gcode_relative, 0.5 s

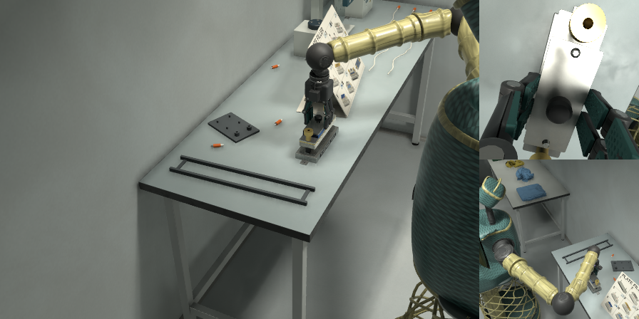R 616 -410 103, 0 -1 -100, -100 0 0, 56. Base. Camera 13 1145 1140, 41 -70 -58, -88 -47 -5

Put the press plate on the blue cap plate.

G91 G1 X0.2 Y0.1 Z-2.4 A0.0 B0.0 C0.0 S46.6
